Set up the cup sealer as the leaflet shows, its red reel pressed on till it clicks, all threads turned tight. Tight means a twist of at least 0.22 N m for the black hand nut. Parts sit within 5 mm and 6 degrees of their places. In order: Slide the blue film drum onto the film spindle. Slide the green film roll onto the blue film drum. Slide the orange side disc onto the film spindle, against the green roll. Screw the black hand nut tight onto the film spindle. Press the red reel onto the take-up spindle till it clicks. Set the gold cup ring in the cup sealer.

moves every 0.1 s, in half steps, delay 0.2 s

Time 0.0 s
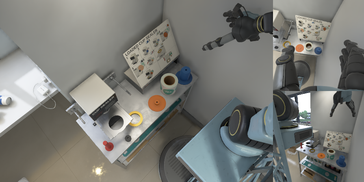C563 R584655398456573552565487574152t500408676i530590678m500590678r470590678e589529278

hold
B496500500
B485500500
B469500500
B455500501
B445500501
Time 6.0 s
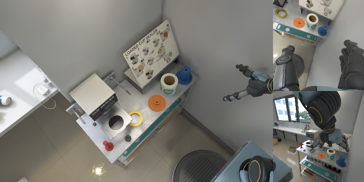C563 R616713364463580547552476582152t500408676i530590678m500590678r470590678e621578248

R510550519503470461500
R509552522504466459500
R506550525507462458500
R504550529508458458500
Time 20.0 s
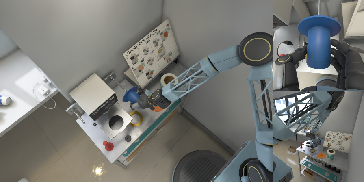C563 R485771367450581532571517568065t500457675i530544678m500545678r470538677e603635357

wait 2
R487498512
R473498529
R457498544e469506497
R450498552e463510497
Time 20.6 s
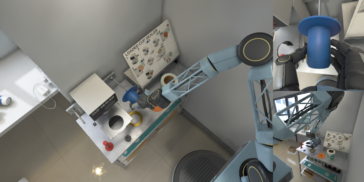C563 R484771367450581532571517568065t500457675i530544678m500545678r470538677e602635357

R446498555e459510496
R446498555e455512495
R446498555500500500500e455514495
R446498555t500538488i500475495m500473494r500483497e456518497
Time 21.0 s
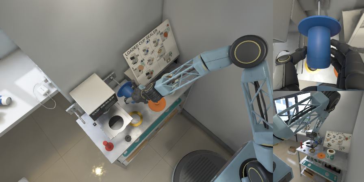C563 R474771377450581532571517568065t500457675i530543678m500545678r470538677e595636356

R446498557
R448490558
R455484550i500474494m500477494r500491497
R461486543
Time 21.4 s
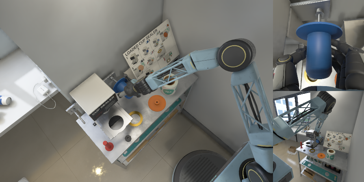C563 R463772389451581531572518568061t500458675i530544678m500542678r470533677e585640355

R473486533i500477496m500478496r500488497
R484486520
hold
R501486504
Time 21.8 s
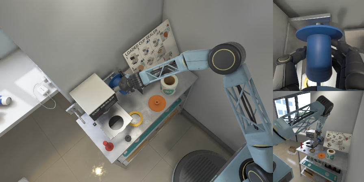C563 R454772397451581532572518567061t500458675i530544677m500542678r470533677e580645356

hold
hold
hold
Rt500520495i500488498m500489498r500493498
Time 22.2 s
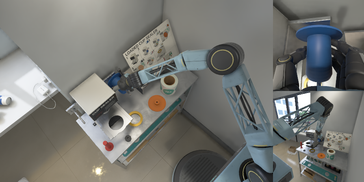C563 R453772398451581532572518567061t500458675i530544678m500543678r470534678e579646356

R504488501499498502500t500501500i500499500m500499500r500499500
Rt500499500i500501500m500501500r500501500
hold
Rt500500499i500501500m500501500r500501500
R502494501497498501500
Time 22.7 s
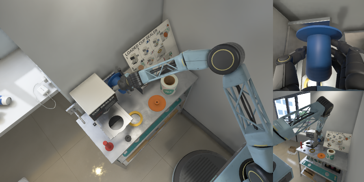C563 R453772398450581532572518567065t500455676i530545678m500544679r470535678e579646356

Rt500497499i500505500m500504499r500504499
Rt500493500i500510500m500508499r500512499
Rt500489500i500515500m500511499r500519498
R503500497497500501500t500487500i500513500m500511500r500520499
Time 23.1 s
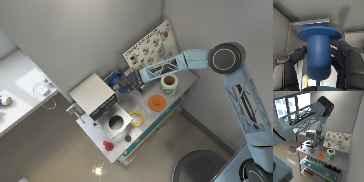C563 R453771398449580530571519568070t500453675i530546678m500546679r470538678e581646357

Rt500488500i500511500m500510500r500514500
R503498499t500489500i500509500m500510500r500510501
R506488494t500489501i500510500m500511500r500509501
R515474488t500488500i500511500m500512500r500510500
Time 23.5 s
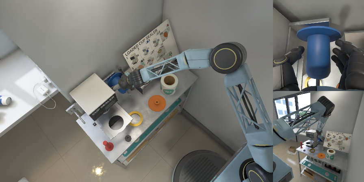C563 R454771398449580530571521567094t500441675i530562678m500558678r470559677e582646357

R528458482t500488500i500511500m500512500r500511500
R537448475t500488500i500511500m500512500r500511500
R550446467500502500500t500487500i500511500m500511500r500512500
R561448460503504499500i500508500m500508500r500509500
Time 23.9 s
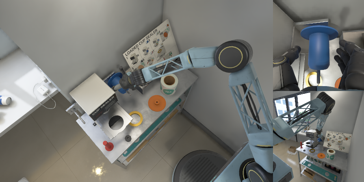C563 R458765396448580530571521567124t500427676i530576678m500574678r470572678e584641356

R571458455503506497500i500503500m500503500e542430460
R583472453505510498500e547438464
R593488459506512496500i500498500e552450474
R599498465506514496500i500498500
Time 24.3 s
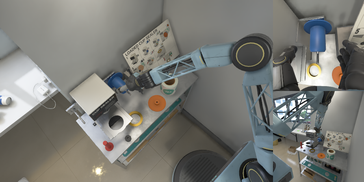C563 R468755389449580532573519566143t500417676i530585678m500583678r470582678e592627348

R602508475506514496500
R605518484508516496500
R606524495508516496500
R605530503508518496500
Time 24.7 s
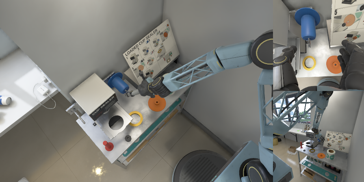C563 R490754382455579542580514559144t500415676i530583678m500583678r470583678e603619344

R602534511510518497500e549514517
R602538513510520495500e545522522
R600540517510520495500
R594542521511522498500
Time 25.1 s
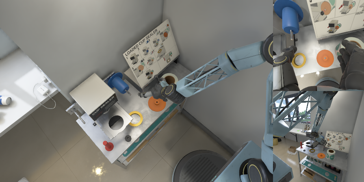C563 R512760383462577552586510550144t500415676i530582678m500583678r470583678e614619346

R591548526511522498500
R587552531511524498500
R577552534512522496500
R566550534513522498500
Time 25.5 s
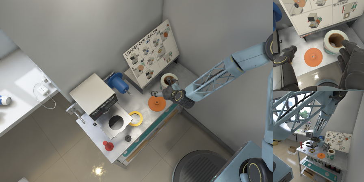C563 R529768387470573561592505538144t500415676i530582678m500583678r470583678e622626352

R551542531511518498500e502552537
R534534523507516498500e498544529
R517518512
R505508504503504499500
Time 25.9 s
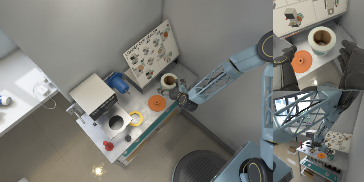C563 R544778394482568571597501524144t500415676i530583678m500583678r470583678e624636359

R500498500
hold
hold
hold
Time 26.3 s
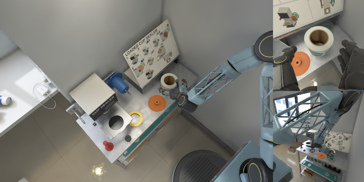C563 R545780395484567572598500521144t500415676i530583678m500583678r470583678e623639362

R498514516t500502500i500498500m500498500r500498500
R496528535t500505500i500495500m500495500r500495500
R493544549
R492548552t500509502i500496501m500496501r500496501
R491546550t500499500i500499500m500499500r500499500
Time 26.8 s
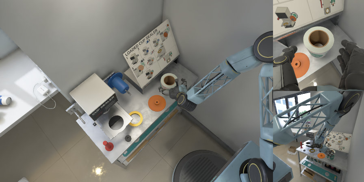C563 R545781397484567572598500521142t500416676i530581678m500582678r470582678e623642363

R492540546t500499500
R492530533t500510502i500493501m500494501r500493501
R496520522t500500499i500501500m500500499r500501500
R499510510t500499499
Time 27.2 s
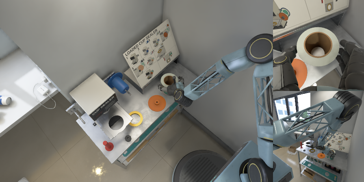C563 R543791407484567572598500521133t500421677i530577679m500577679r470577679e622651368

Rt500495498m500503499
Rt500497499
hold
hold
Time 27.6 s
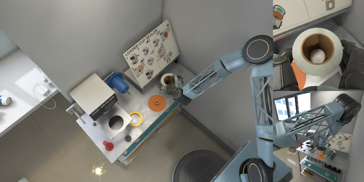C563 R543795411484567572598500521131t500422676i530577679m500576678r470577679e621653369

Rt500505500i500498499m500496500r500498499
Rt500509500i500495499m500492500r500494499
Rt500512500i500491499m500489500r500491499
Rt500510500i500490500m500489500r500490500
Rt500496500i500489500m500499500r500490500
Ri500494500r500499500
Ri500495500
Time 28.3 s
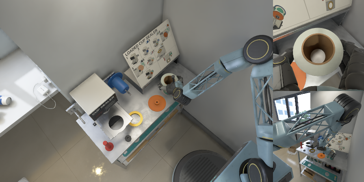C563 R542795411484567572598500522119t500428675i530569678m500570678r470569678e621653369

Rt500513502i500495501m500492501r500493501
Rt500528502i500488501m500485501r500485501
R498498499500498500500t500538500i500483501m500479501r500480501
R499488497503496499500i500482500r500480501
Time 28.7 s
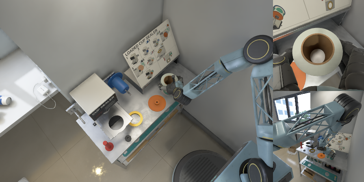C563 R543795411484567572598500521122t500424676i530563678m500569678r470567678e621653369

R499474496505492498500t500537499i500480499m500477500r500477500
R495462490508484494500t500536499
R494462481512478491500
R493466478513478492500e504478489
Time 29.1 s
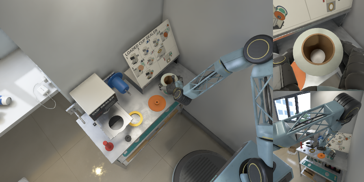C563 R542793411483566573597499524116t500428676i530563678m500568678r470567678e621652368

R494474481513482494500
R495482490508488496500
hold
R501496498
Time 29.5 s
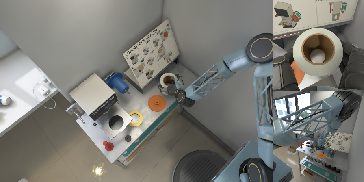C563 R541787408476561575592491537116t500428676i530562678m500568678r470567678e622647366

hold
hold
hold
R498492493503496497500
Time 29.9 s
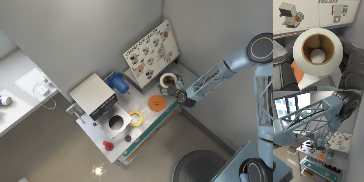C563 R540786407474561575591490540116t500428676i530562678m500568678r470567678e622647366

R496488488508490494500
R491484478513482492500
R487482472517476489500
R484482467519470488500
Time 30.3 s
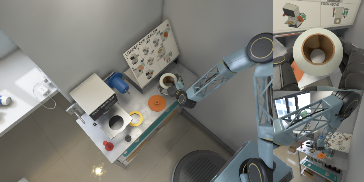C563 R540785406472559576589486543116t500428676i530562678m500568678r470567678e621646365

R483482464520470486500
R484484462522470487500
R482482462522468487500
R481486459524468487500
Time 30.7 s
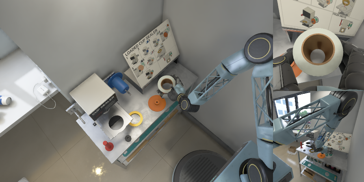C563 R536782400462552576577472557116t500428676i530562678m500568678r470566678e618645364

R482486462524470487500
R480490461524470487500
R479488463524470487500
R480488461524470487500
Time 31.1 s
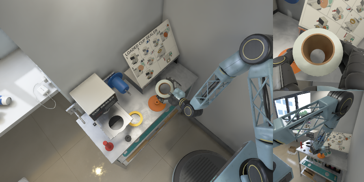C563 R532780393451545575562458566116t500428676i530562678m500568678r470566678e613644364

R480490461524472487500
R479490463526472486500
R477490462526470486500
R479490465526470488500
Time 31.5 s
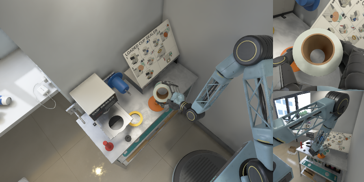C563 R527778384438537569540439569116t500428675i530562678m500567678r470566678e607645363

R479490465524472487500
R479490465526472488500
R479490465526470488500
R480490465526470488500
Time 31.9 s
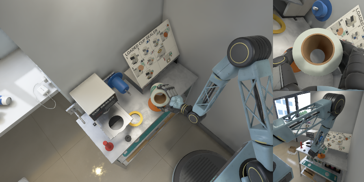C563 R523776378429533562522426564116t500427675i530562678m500567678r470566678e601644362

R479490469526472488500
R477490469527472489500
R475490468527472489500
R477490469527470489500
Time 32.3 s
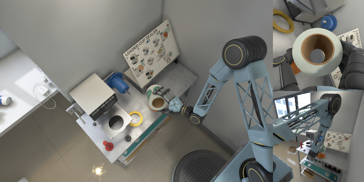C563 R518775370419529550501414551117t500427675i530561678m500567678r470565678e595643360

R478490471527470490500
R476490472527472490500
R475490476527472490500
R472490477527472490500
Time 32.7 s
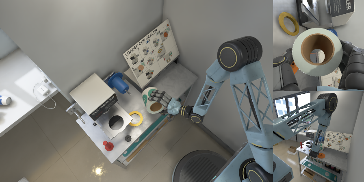C563 R513773363411527538485406532117t500427675i530561678m500567678r470565678e589641357

R473490480527470490500
R473490482529470491500
R472492488529472491500t500538500i500482500m500479501r500480500
R469492491528472493500
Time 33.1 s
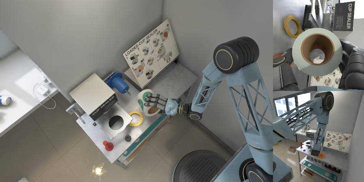C563 R507772359407528524474404510117t500427675i530561678m500567678r470565678e584638353

R468492495528472493500
R466492499525472494500
R469492504524476494500
R476494506518480496500
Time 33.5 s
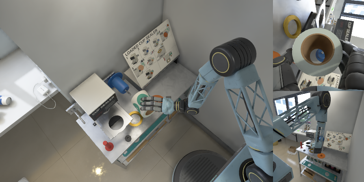C563 R501771357405529512469406489117t500427675i530561678m500567678r470565678e579635349

R483494507515486499500
R492496504
R497496501504498499500
R503496499502500501500
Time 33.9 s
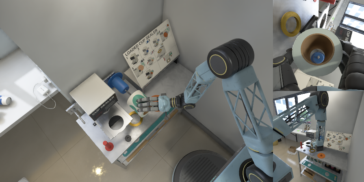C563 R495771358405532502469410471117t500427675i530561678m500567678r470565678e576634347

hold
hold
R488494511
R472490524502502501500
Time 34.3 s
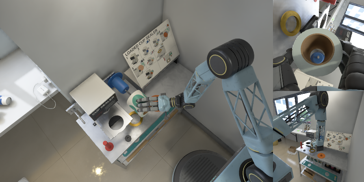C563 R495771358405532501469410470117t500427675i530561678m500567678r470565678e576634347

R456490541
R448492551
R446494555501502503500
R449494554
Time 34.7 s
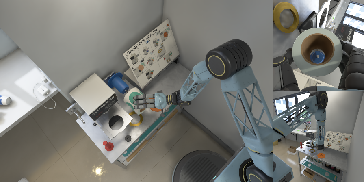C563 R489770363405532502469410470117t500427675i530561678m500567678r470565678e574634346

R456494546
R463494538
R466496537
R464496540
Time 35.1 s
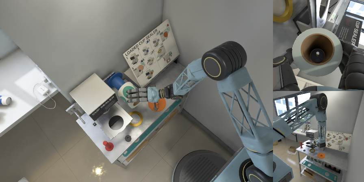C563 R479770374405531503469410470117t500427675i530561678m500567678r470565678e572637347

R459496545
R455496548
R455496550
R457494548
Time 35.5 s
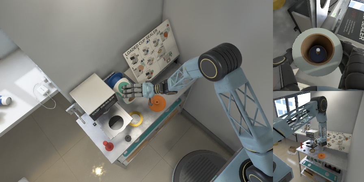C563 R470770382405531502469410470117t500427675i530561678m500567678r470565678e569641348

R462494542
R469496534
R479496524
R488494515
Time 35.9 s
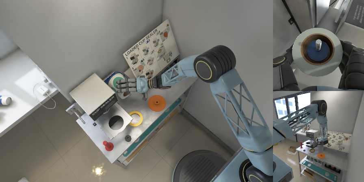C563 R461770391405531502469410470117t500427675i530561678m500567678r470565678e567645349

hold
hold
R499496504
hold
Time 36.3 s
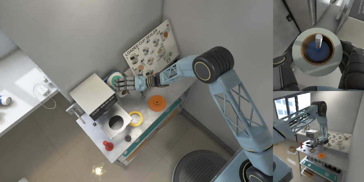C563 R459770393405531502469410470117t500427675i530561678m500567678r470565678e566647350

hold
R499498504501500498500t500520502i500491501m500489501r500490501
Rt500499500i500500501m500500501r500499500
Ri500501500m500501500r500501500
R499498504503502499500
R499500502t500501501i500501500m500501500r500501500
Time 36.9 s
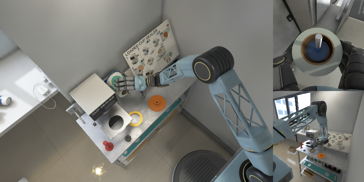C563 R459770393405532502469410470120t500424675i530562678m500568678r470566678e565647350

Ri500501500m500502500r500502500
Rt500498501i500505500m500505500r500505500
R500500500501500498500t500495501i500512500m500508500r500508500
Rt500492500i500517500m500510500r500511500
